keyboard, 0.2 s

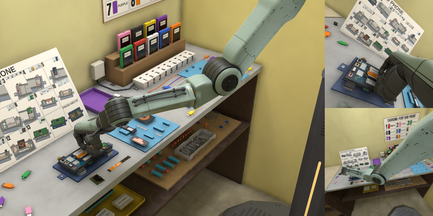R -240 845 1087, -9 99 6, -70 -11 71, 0, tips 21 44 125, 24 73 130, 8 53 89, -13 49 80. Camera 874, 1 52 85, 100 -1 0

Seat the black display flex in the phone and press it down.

> a1 r1 z6 thumb 1 -1 1
